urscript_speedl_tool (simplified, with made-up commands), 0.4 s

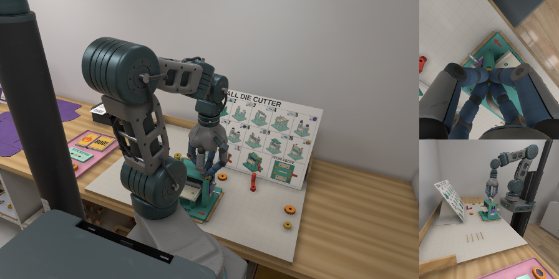R 14 529 691, 0 100 0, -93 0 36, 9, tips 0 -14 158, 13 0 157, 0 14 158, -14 0 157. Base. Camera 711, 2 52 85, 100 -5 0

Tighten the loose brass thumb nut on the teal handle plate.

speedl(in_tool([-0.001, 0.000, 0.004, 0.00, 0.00, -2.03]), a=5)
rq_move(241)
set_thumb([0.000, 0.000, 0.000])
set_index([0.000, 0.000, 0.000])
set_middle([0.000, 0.000, 0.000])
set_ring([0.000, 0.000, 0.000])
set_base([0.000, 0.000, 0.000])
